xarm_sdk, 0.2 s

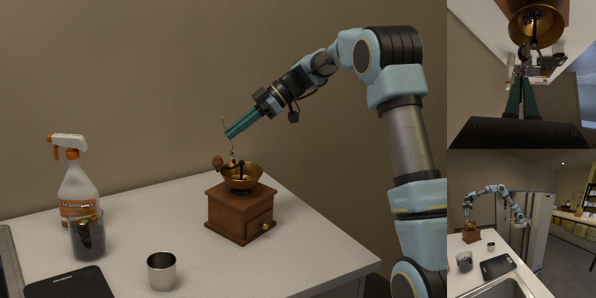R 200 -742 268, 78 -20 -59, 24 97 -1, 6. Camera 763 265 752, -43 -80 -42, -88 47 0
arm.set_servo_cartesian([200.2, -742.5, 267.9, -179.2, 53.9, 166.5])
arm.set_gripper_position(64)

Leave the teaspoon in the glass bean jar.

arm.set_servo_cartesian([232.3, -743.9, 274.9, -176.2, 51.9, 172.4])
arm.set_gripper_position(3)
